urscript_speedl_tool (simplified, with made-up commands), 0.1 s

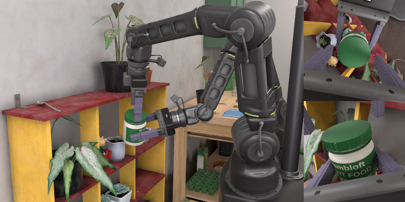R -65 305 1031, -97 24 -6, -15 -34 93, 79. L -52 225 1002, -6 94 34, 14 34 -93, 92. Camera 485, 0 19 98, 100 -1 0

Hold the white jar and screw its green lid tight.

right: speedl(in_tool([0.000, 0.000, 0.000, 0.00, 0.00, 0.00]), a=5)
right: rq_move(91)
left: speedl(in_tool([-0.063, 0.118, -0.101, -0.08, -0.25, 0.01]), a=5)
left: rq_move(41)
